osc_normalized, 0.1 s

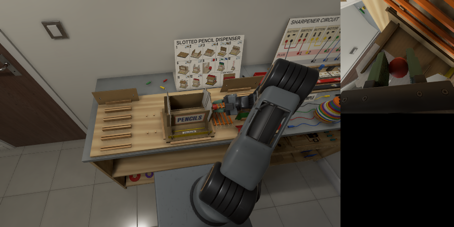R 474 -154 103, 37 77 -51, -69 -14 -71, 32. Base. Head -8 55. Camera 11 156 753, 57 -8 -82, -14 -99 0

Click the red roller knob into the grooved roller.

[-0.006, 0.008, -0.018, 0.042, 0.030, -0.024, 1.00, 0.000, 0.000, 0.000, 0.000, 0.000]
